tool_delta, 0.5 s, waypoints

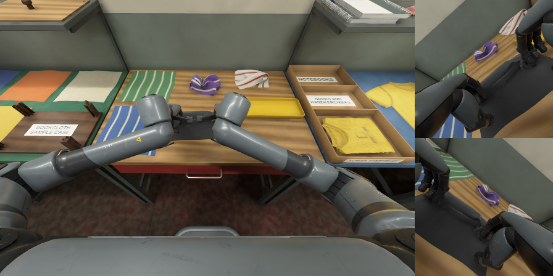R 46 484 402, -2 100 1, -2 -1 100, 35, tips 17 21 124, 26 73 125, 6 73 125, -15 73 121. L -118 484 398, 2 100 1, 0 1 -100, 35, tips 17 -21 124, 26 -72 125, 6 -72 125, -15 -72 121. Base. Head 0 55. Camera 1304, 0 82 57, 100 0 0

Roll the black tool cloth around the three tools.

R496487508500498501503t500498500i500502500m500502500r500502500 L499514507500499500503t500502500i500498500m500499500r500499500 B500500500
